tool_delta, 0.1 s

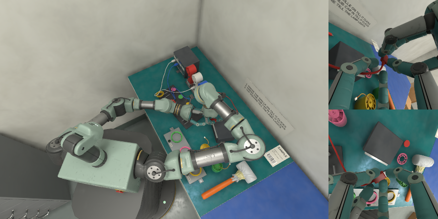R 198 906 403, 32 94 -12, 17 -18 -97, 14, tips 0 -16 146, 12 7 145, -13 8 146. L 159 920 418, 94 5 -34, 2 -99 -10, 20, tips 0 18 146, 15 -9 146, -16 -9 147. Base. Camera 1116, -7 88 46, 100 8 0

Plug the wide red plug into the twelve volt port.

R499500499500500500486t499508496i498499499m508491494 L500498510501500501501t500501500i500500500m499499500 B500500500
